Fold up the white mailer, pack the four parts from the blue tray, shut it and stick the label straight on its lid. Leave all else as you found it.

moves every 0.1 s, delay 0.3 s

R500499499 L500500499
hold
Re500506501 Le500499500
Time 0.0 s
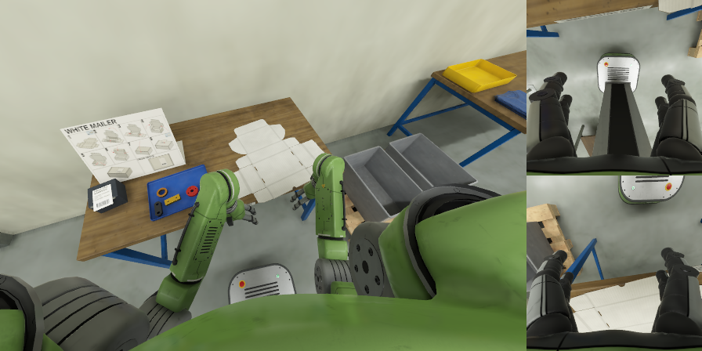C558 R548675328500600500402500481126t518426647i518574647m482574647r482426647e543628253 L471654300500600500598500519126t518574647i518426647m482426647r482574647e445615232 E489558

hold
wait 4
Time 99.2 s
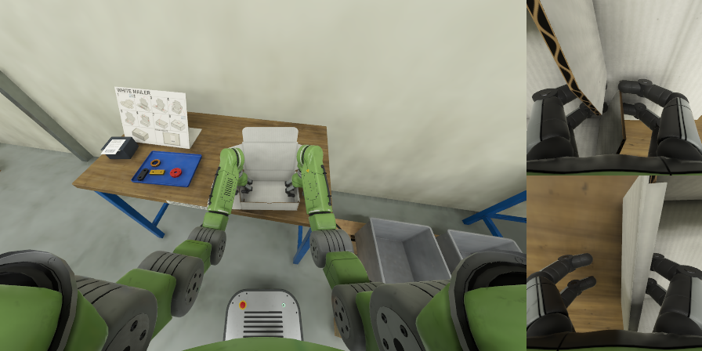C552 R539673361500600500400500503046t518465634i518527632m482527632r482465633e543626286 L469682371501599510400500504012t518512625i518484625m482484629r482514629e455634290 E500552

R517477502i500492497m500493497e506481502 Le499506492
R519494502e507489499
R517503502i500483494m500484494 Li500502503r500501500
R513509502i500481493m500481494 Li500503503
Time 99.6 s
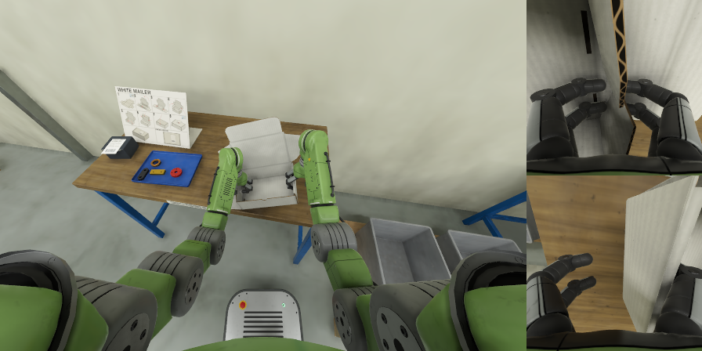C552 R540659361500600500400500503056t518466634i518538636m482538636r482465633e544620288 L470682371504599510400503504014t518512626i518482627m482483630r482514630e456634290 E500552

R510512502i500479492m500479493 Lt500504504i500504503m500505499r500499500
R509513502i500477492m500478492 Lt500503504i500505502m500506498
R508511502i500477492m500478492 Lt500502504i500506502m500507498r500497499
R508506502i500478492m500479492 Li500507502m500508498r500497499
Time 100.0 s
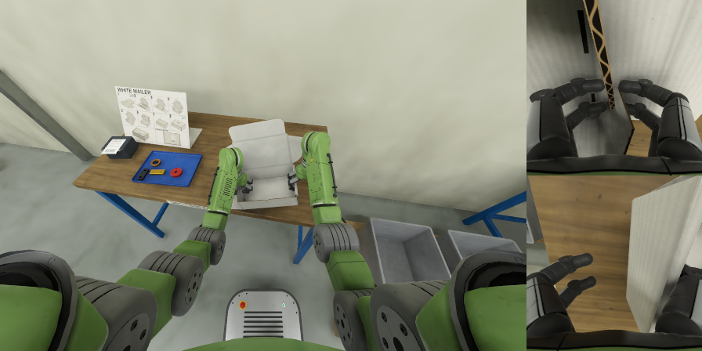C552 R542663361501600499400501503060t518466634i518542636m482542636r482465633e545620287 L469682371503599510400503504015t518512625i518481626m482482630r482514629e455634290 E500552

R508502502i500478492m500479493 L496520495500500502500t500501504
R508499502
Ri500479492m500480493 Lt500502504i500504503m500506499
Ri500479492m500480493 Li500502503m500505499r500501500
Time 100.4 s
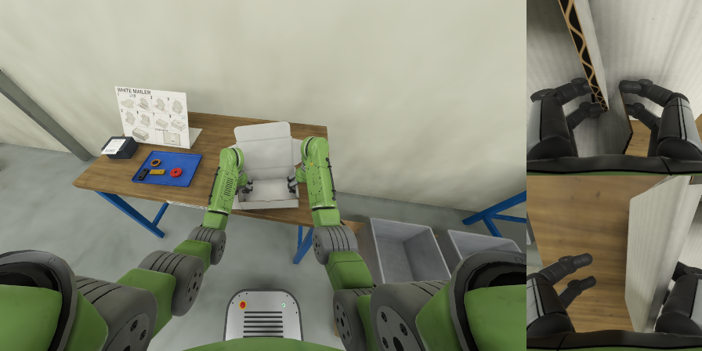C552 R542668361500600499400501503056t518465634i518537634m482537633r482465633e545622287 L469682371502599510400501504014t518512625i518483626m482483629r482511628e456634290 E500552

R509503502m500480493 Lt500503505i500501504m500504500r500502501
R509512501i500479492 Lt500504505i500500504
R510517500 Lr500502501
R511519500i500480493m500481494
R510517501
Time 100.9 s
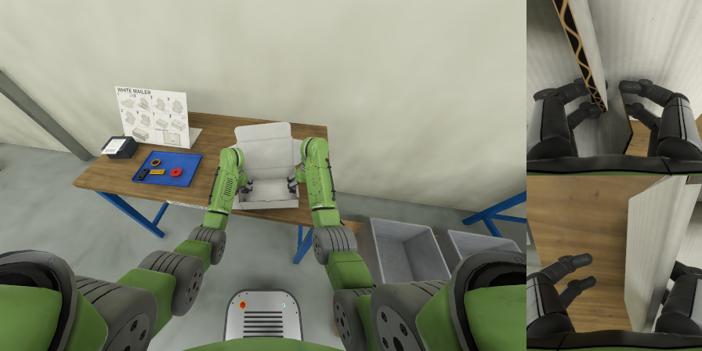C552 R542668361501600499400501503054t518465634i518535633m482535633r482465633e545623286 L469682371502599510400501504012t518512625i518484625m482483629r482511628e456634290 E500552

R510513501i500481494m500483495 Lm500502501r500502501
R509511501i500483494 Li500500505m500499501r500504502
R509511501 Lt500505506
R509511501i500484495m500486496 Li500500505r500504502
